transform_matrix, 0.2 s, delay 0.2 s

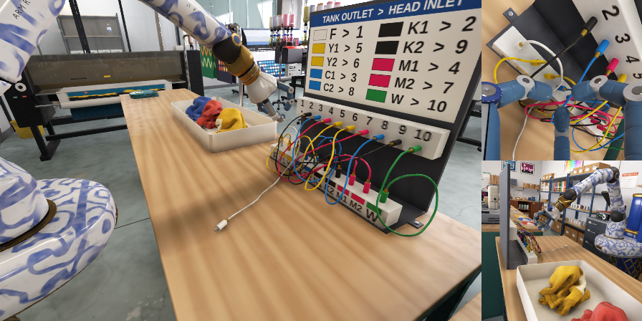R 721 78 1002, 65 -10 -75, 22 -92 31, 24, tips 0 -20 133, 17 10 132, -17 10 132. Base. Camera 288 -480 1190, 41 80 -44, 88 -47 -3
matrix: 0.725 0.222 0.652 0.721 0.371 -0.923 -0.099 0.078 0.580 0.314 -0.752 1.002; gripper: 0.024; thumb: 0.000 -0.020 0.133; index: 0.017 0.010 0.132; middle: -0.017 0.010 0.132
base: 0.000 0.000 0.000

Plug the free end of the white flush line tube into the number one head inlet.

matrix: 0.572 0.589 0.571 0.673 0.788 -0.588 -0.184 0.065 0.227 0.555 -0.800 0.998; index: 0.017 0.009 0.132; middle: -0.018 0.010 0.133
